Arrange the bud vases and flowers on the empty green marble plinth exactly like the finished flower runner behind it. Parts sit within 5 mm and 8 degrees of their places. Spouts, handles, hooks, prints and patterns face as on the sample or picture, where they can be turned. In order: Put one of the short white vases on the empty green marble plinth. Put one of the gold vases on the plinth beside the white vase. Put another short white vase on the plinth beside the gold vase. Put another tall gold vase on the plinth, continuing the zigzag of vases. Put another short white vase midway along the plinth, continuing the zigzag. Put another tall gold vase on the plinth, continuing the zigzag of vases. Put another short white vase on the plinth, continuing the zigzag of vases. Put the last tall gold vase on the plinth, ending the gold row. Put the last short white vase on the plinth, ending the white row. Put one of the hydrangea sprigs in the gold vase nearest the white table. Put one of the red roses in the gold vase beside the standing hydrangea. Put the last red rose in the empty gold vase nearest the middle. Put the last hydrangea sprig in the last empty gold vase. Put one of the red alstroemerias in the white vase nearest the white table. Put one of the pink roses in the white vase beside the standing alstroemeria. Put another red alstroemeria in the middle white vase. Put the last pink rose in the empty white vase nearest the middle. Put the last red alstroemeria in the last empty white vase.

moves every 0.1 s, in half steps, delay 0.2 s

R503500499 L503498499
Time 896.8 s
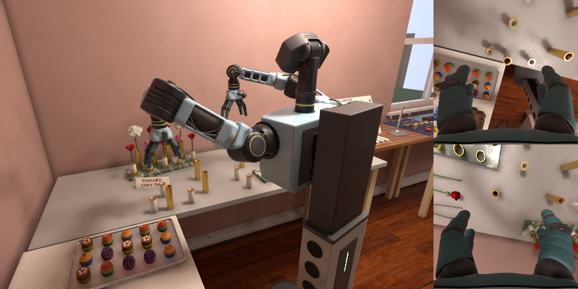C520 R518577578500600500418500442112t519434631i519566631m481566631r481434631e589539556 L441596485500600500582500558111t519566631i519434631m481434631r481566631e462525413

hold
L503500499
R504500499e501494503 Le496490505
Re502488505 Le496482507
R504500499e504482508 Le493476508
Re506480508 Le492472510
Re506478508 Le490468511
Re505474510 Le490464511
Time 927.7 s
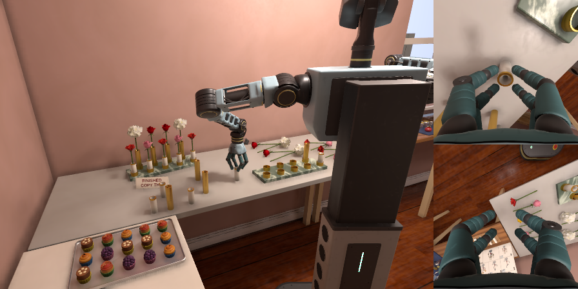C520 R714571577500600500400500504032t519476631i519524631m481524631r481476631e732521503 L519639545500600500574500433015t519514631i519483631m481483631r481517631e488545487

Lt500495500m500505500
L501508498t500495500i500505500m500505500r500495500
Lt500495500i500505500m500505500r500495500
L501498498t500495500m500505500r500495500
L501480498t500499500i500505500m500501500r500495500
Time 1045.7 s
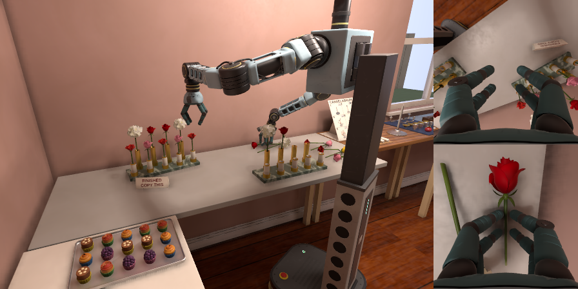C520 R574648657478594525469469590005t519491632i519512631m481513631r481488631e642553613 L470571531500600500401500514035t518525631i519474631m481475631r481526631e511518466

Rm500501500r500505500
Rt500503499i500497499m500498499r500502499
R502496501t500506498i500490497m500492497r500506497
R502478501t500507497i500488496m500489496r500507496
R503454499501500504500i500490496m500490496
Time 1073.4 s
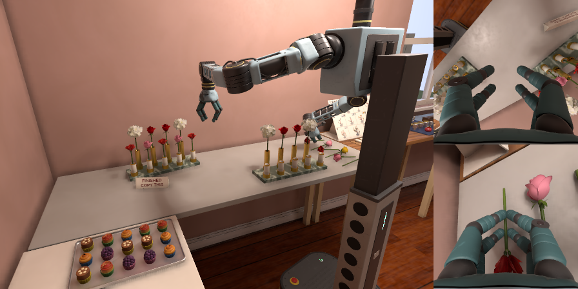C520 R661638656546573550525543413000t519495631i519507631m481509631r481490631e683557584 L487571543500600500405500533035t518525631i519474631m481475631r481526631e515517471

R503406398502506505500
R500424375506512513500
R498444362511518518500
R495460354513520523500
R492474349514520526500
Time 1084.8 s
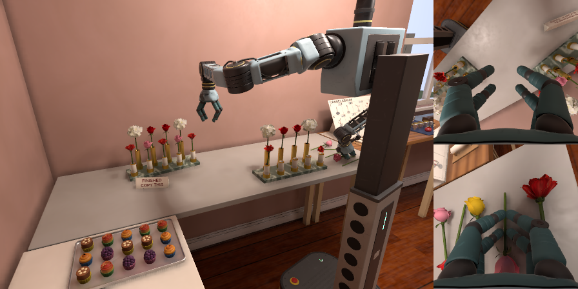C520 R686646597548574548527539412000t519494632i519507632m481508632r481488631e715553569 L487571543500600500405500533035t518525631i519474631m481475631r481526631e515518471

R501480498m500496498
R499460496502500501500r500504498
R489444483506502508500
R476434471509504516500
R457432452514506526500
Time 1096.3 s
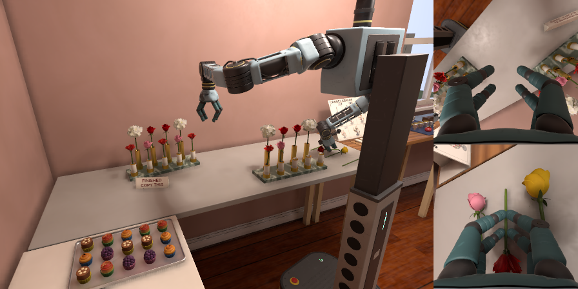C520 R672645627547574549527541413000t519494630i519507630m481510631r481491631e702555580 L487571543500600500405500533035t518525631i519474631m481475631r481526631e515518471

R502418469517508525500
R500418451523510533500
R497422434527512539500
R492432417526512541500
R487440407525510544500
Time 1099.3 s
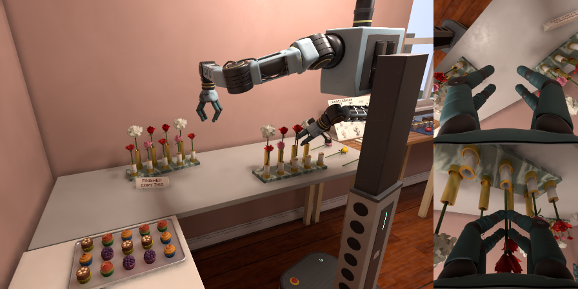C520 R599606553453573549428501431000t519494630i519507630m481510631r481492631e699564545 L487571543500600500405500533035t518525631i519474631m481475631r481526631e515518471

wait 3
R504498501
R506498502
Ri500497498
hold
Rt500501499
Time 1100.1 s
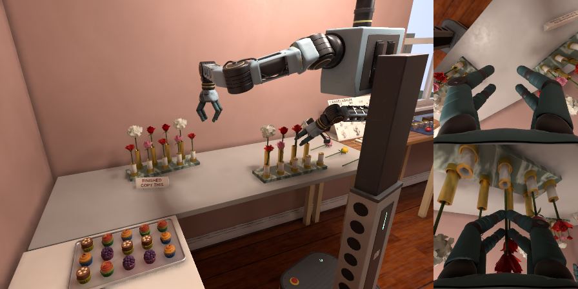C520 R599606553453573549428500430000t519494630i519507630m481510631r481492631e699564545 L487571543500600500405500533035t518525631i519474631m481475631r481526631e515518471

Ri500497499
hold
R503500499499500502500t500502500
R503506503499500504500
R504514506498500506500
R504524506t500502499
R505534504i500496499
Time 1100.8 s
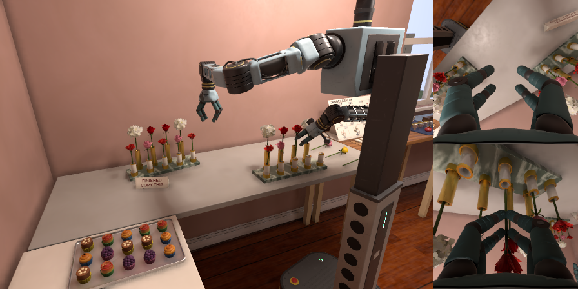C520 R599607554452573549428499431000t519494631i519507630m481510631r481492631e700564546 L487571543500600500405500533035t518525631i519474631m481475631r481526631e515518471

R506548502499500502500
R504560501497500501500
R506570502497500503500
R508572503497500503500
R508560501
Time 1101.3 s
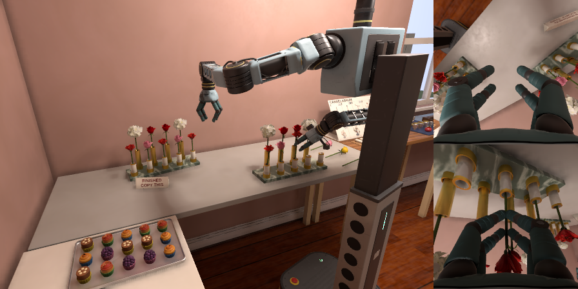C520 R599616555451573548428497431000t519494630i519507631m481510631r481492631e700564547 L487571543500600500405500533035t518525631i519474631m481475631r481526631e515518471

R506544500
R504526499
hold
hold
hold
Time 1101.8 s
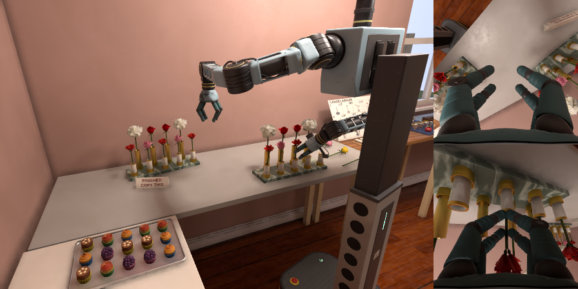C520 R600625555450572547428496431000t519494630i519507631m481510631r481492631e699565547 L487571543500600500405500533035t518525631i519474631m481475631r481526631e515518471

hold
R503500499t500500499i500499499m500497499r500504498
R505500498t500493501i500506500m500503500r500496500
R506500496t500485501i500514501m500511500r500487500
R509500492t500484501i500516501m500513500r500484500
R518500483
R531500470499500502500
R546498457495502502500
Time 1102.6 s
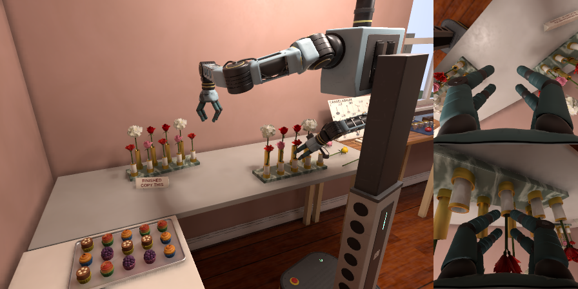C520 R601625554450573547428496431024t519479631i519519631m481520631r481481631e700564547 L487571543500600500405500533035t518525631i519474631m481475631r481526631e515518471

R555496449491504508500r500499500
R563494458481508513500
R568492475473512518500
R569488496465516522500
R569484515461518522500
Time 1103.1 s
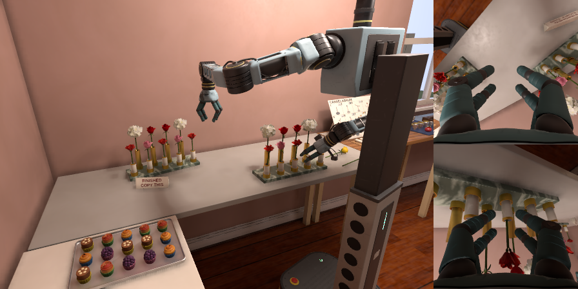C520 R610625546448573544427488433031t519476631i519524631m481524631r481476631e709560545 L487571543500600500405500533035t518525631i519474631m481475631r481526631e515518471

R566484531459520522500e571448558
R563484538459520522500
R560484548459520522500
R560484552459520522500
R558484558457520519500
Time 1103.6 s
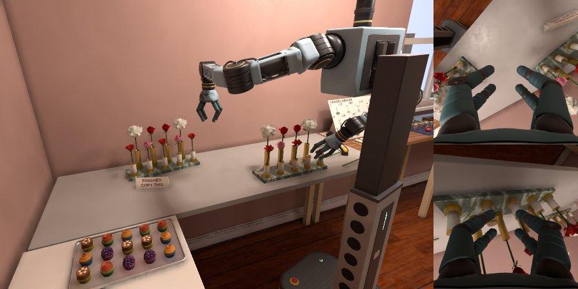C520 R623622550442575531423461450031t519476631i519524631m481524631r481476631e723550556 L487571543500600500405500533035t518525631i519474631m481475631r481526631e515518472

R557484562457520519500
R555484567458520517500
R555484569456522517500
R553486573457522515500
R553488575457522515500
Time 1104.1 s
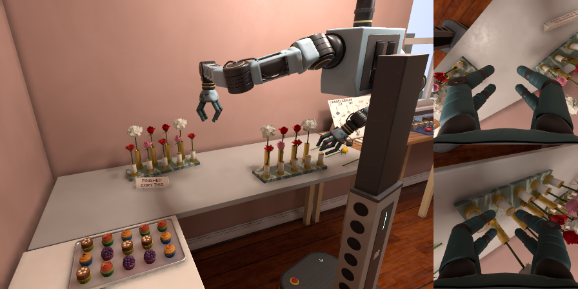C520 R634619562435574517424439476031t519476631i519524631m481524631r481476631e732535569 L487571543500600500405500533035t518525631i519474631m481475631r481526631e515518471

R553488579458522513500
R554490582456524512500
R553492588456524510500
R554494590457526509500
R552496596458526507500
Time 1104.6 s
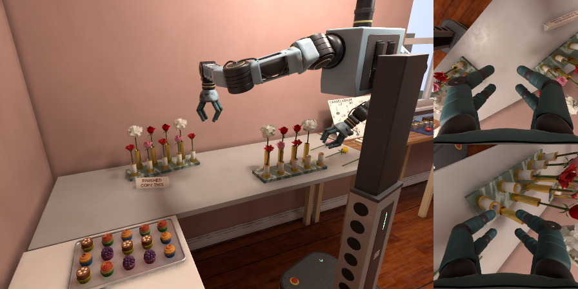C520 R645617579430571504430430511031t519476631i519524631m481524631r481476631e736521576 L487571543500600500405500533035t518525631i519474631m481475631r481526631e515518471

R551498600458528505500
R549502605459530503500
R547506609461532502500
R546512613464534500500
R545518615465536498500
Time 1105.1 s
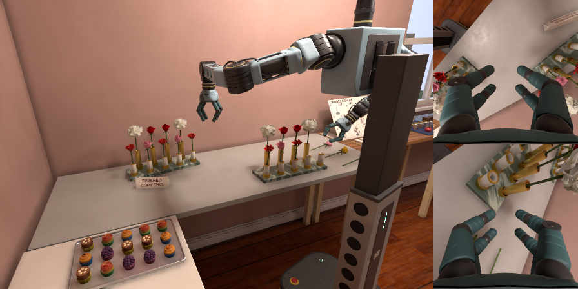C520 R654617597428569497436435541031t519476631i519524631m481524631r481476631e734516582 L487570543500600500405500533035t518525631i519474631m481475631r481526631e515518471

R541528615468538495500
R537540616468540493500
R530552610473540493500
R521562600477538492500
R513562579486530493500
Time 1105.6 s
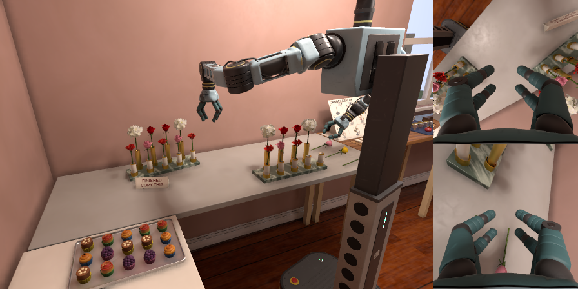C520 R662622620428569499450449570031t519476631i519524631m481524631r481476631e730524584 L487570543500600500405500533035t518525631i519474631m481475631r481526631e515518471

R507556555
R502540530498510495500
R501522515
hold
hold
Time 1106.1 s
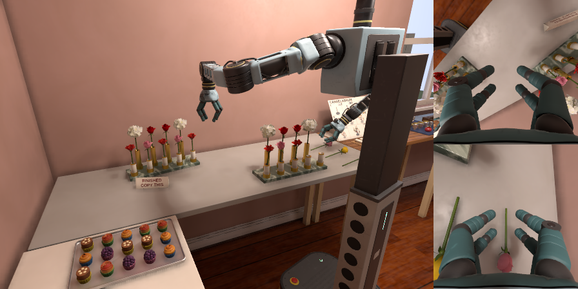C520 R664633634431572504460457581031t519476631i519524631m481524631r481476631e722535586 L487570543500600500405500533035t518525631i519474631m481475631r481526631e515518471

R501500498
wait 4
R499498497
hold
hold
hold
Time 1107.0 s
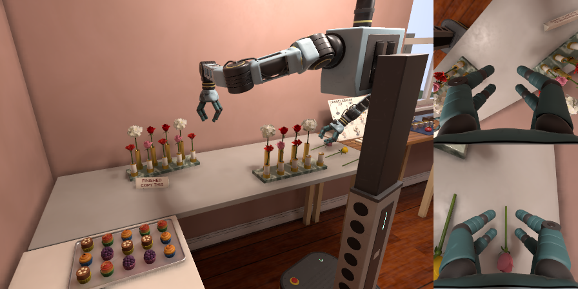C520 R664633634431573504460457581031t519476631i519524631m481524631r481476631e722535586 L487570543500600500405500533035t518525631i519474631m481475631r481526631e515518471

R501508503t500506500i500494500m500495500r500505500
R501520509502502501500
R502536518t500506500i500494500m500495500r500505500
R501546522t500506500i500494500m500495500r500505500
R502552526t500506500i500494500m500495500r500505500
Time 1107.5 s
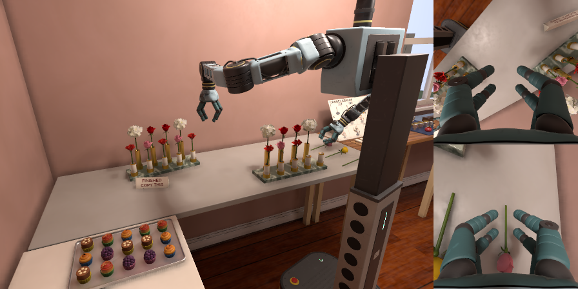C520 R664636636431572505461457581021t519482631i519519631m481520631r481480631e719538585 L487570543500600500405500533035t518525631i519474631m481475631r481526631e515518471

R500550523t500506500i500494500m500495500r500505500
R500542519t500506500i500494500m500495500r500505500
R498532512t500506500i500494500m500495500r500505500
Rt500506500i500494500m500495500r500505500
Rt500505500i500494500m500495500r500505500
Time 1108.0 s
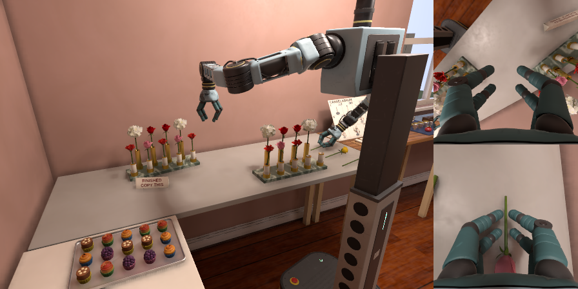C520 R664645640431572505461457581004t519491631i519511632m481513631r481487631e706548587 L487570543500600500405500533035t518525631i519474631m481475631r481526631e515518471

R502502501m500495500r500505500
Ri500496499m500500499r500505500
Rt500504498i500495497m500496498r500503498
Rt500505497i500493496m500494497r500505497
R500490500i500493497
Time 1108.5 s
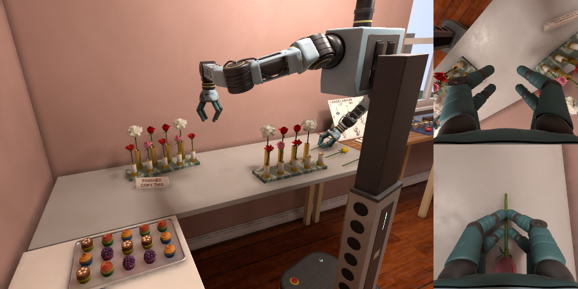C520 R664646641431572505461457581000t519494632i519507632m481511631r481492632e704549588 L487570543500600500405500533035t518525631i519474631m481475631r481526631e515518471

R501472498498500499500t500504498m500494498
R501458492503498497500
R497450478514496496500
R494450462525494494500i500494497e590448472
R491452453537492491500
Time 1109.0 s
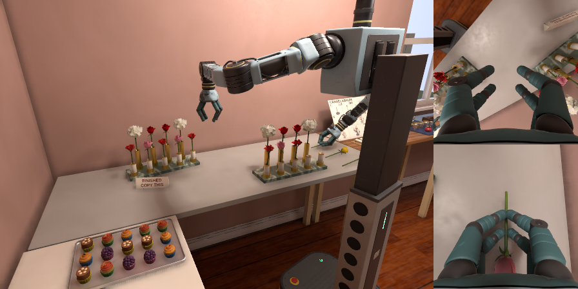C520 R664641640433574507459455579000t519495631i519507632m481509631r481491631e712544587 L487570543500600500405500533035t518525631i519474631m481475631r481526631e515517471

R487454445544490490500t500503498
R484454442546488488500
R483456439547488486500
R483456437548488485500t500503499i500495498
R484456435548488483500
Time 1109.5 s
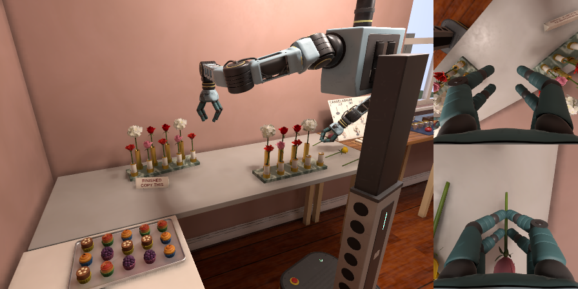C520 R662632629438574525450438560000t519494631i519507631m481509631r481491631e728533580 L487570543500600500405500533035t518525631i519474631m481475631r481526631e515517471

R483456433548490483500t500503499
R482456430549490481500
R480456428547490480500
R479456425546490478500
R478454423546492476500
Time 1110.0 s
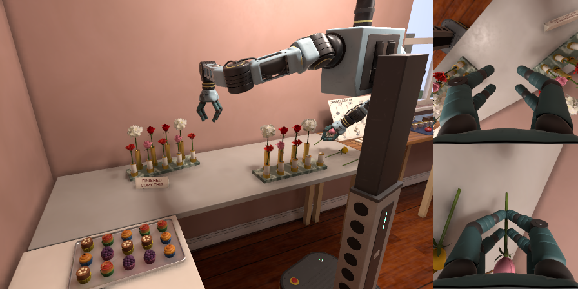C520 R658624616445571545437430534000t519494631i519507631m481509631r481491631e735527573 L487570543500600500405500533035t518525631i519474631m481475631r481526631e515517471

R477454418544492475500t500502498i500496497
R475454413543492472500i500496497
R472454408542492470500t500502499i500496498
R470454403539492467500
R467454398538490464500
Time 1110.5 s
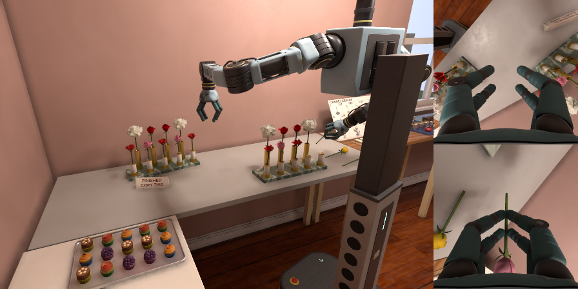C520 R654615602454565561424436511000t519494630i519507630m481509631r481491631e736529567 L487570543500600500405500533035t518525631i519474631m481475631r481526631e515517471

R465454393534490461500e485554427
R458454388531488460500
R453456385525486458500
R445460382519484456500
R436464383514482454500
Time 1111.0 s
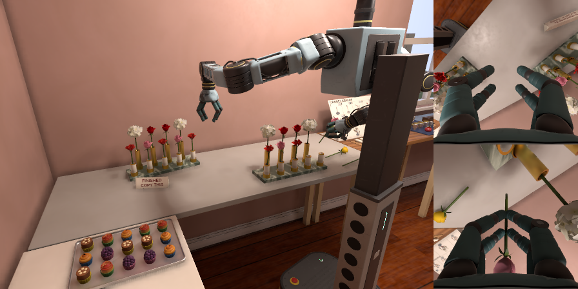C520 R646606578467560573409461491000t519494631i519507631m481509631r481491631e733539551 L487571543500600500405500533035t518525631i519474631m481475631r481526631e515518471

R425472390507478454500
R413484403500476456500
R407502426495474460500
R405518457490474463500
R415530484489476471500
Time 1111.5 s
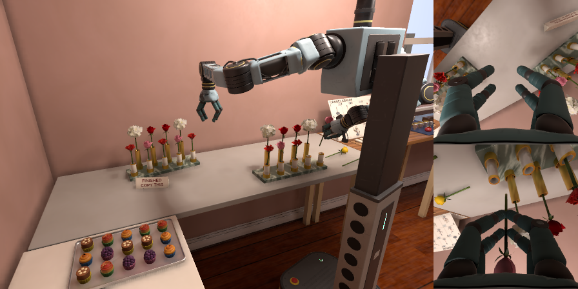C520 R632602560475566571403488478000t519494631i519507631m481509631r481491631e720551532 L487571543500600500405500533035t518525631i519474631m481475631r481526631e515518472

R430532506490482480500
R451528513
R473518512
R487510506
hold
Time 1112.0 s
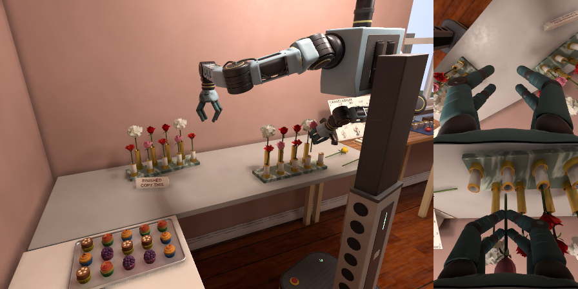C520 R618607559478573565405500468000t519494631i519507631m481509631r481491631e706559529 L487571543500600500405500533035t518525631i519474631m481475631r481526631e515518472

R499502502i500497498
Rt500502499
hold
hold
hold
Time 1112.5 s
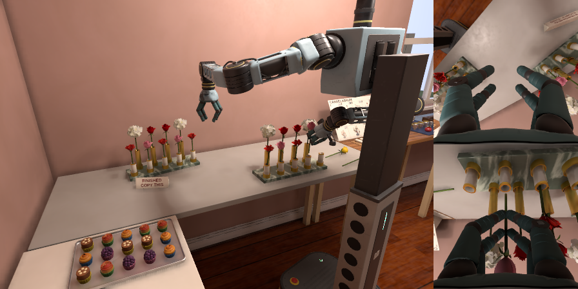C520 R617608560478573565406500467000t519494630i519507630m481509631r481491631e706559529 L487571543500600500405500533035t518525631i519474631m481475631r481526631e515518471

hold
Ri500496499
hold
R504500499
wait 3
R505506504496498499500
R506514506492498499500
R506524508
R505532504
R504548501
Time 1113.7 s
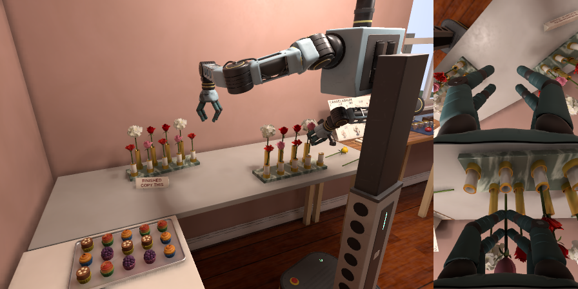C520 R618610560477575563406500466000t519494630i519507631m481509631r481491631e706559530 L487571543500600500405500533035t518525631i519474631m481475631r481526631e515518471

R503560499498500499500
R503570499
R503572499
R503560499
R504544499
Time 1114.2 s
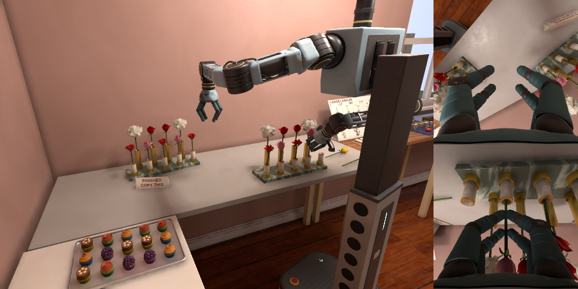C520 R618620561478575562406500467000t519494630i519507631m481509631r481491631e704561531 L487571543500600500405500533035t518525631i519474631m481475631r481526631e515518471

R504526499
hold
R503504499
hold
hold
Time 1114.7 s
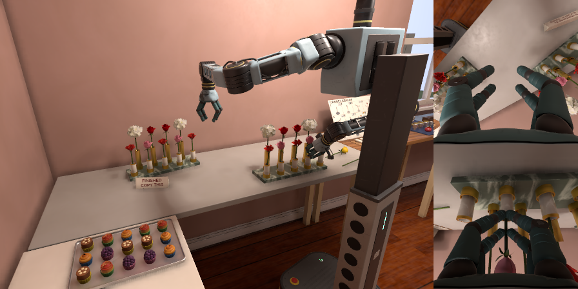C520 R618628561478576562406499467000t519494630i519507631m481509631r481491631e703561532 L487571543500600500405500533035t518525631i519474631m481475631r481526631e515518471

Rt500501499i500497498
R503500497t500496500i500502499m500500499r500500499
R504500495t500486501i500513501m500508500r500491500
R505500491t500481501i500519501m500514500r500486500
R510498476i500517501r500486501
R516498459i500510500m500509500
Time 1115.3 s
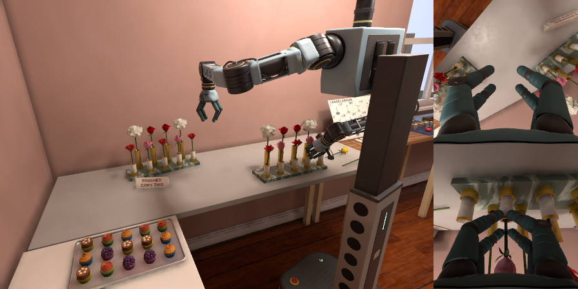C520 R618628560478576562406499466017t519482631i519516631m481515631r481485631e703561531 L487571543500600500405500533035t518525631i519474631m481475631r481526631e515518471

R526500443491506501500r500496500
R533500435481512500500i500501500
R535498442470520500500t500501500
R536498455462524500500i500499500e517484481
R541498474460528499500
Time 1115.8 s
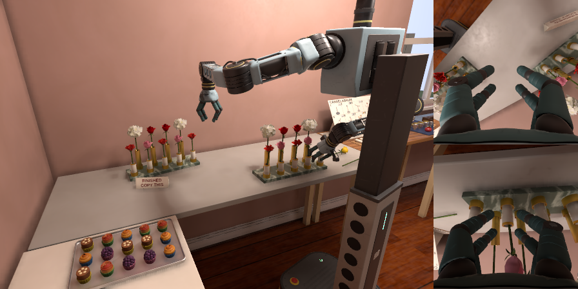C520 R623628550480580556404497471035t519474631i519526631m481524631r481476631e705559527 L487571543500600500405500533035t518525631i519474631m481475631r481526631e515518471

R544500488458528498500
R547500499458530498500t500501500i500499500
R548498508460530499500
R548498514460532499500
R550498519462534500500
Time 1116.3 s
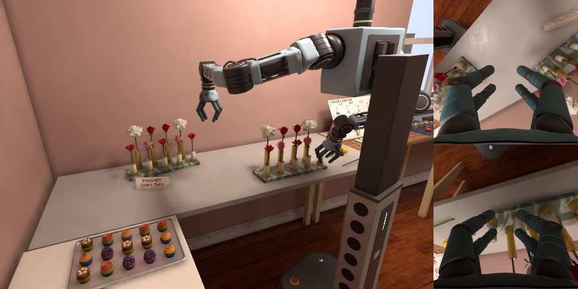C520 R632628547491594532400492495033t519476631i519525631m481524631r481476631e710556525 L487571543500600500405500533035t518525631i519474631m481475631r481526631e515518472

R550498526462536500500
R550498528464536500500
R549496529464536500500
R550496532466536501500
R552498533466538501500
